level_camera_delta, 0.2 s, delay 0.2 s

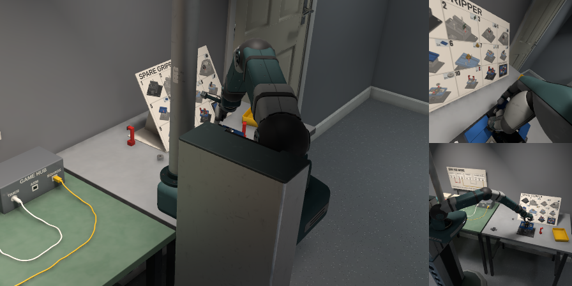R 59 909 1762, -28 96 7, 24 0 97, 20, tips 15 23 124, 15 72 125, 6 44 75. Base. Camera 1017, 3 49 87, 100 -6 0

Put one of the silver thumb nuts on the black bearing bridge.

R499499501498473479499t500500500i500499500m500500500 B500500500
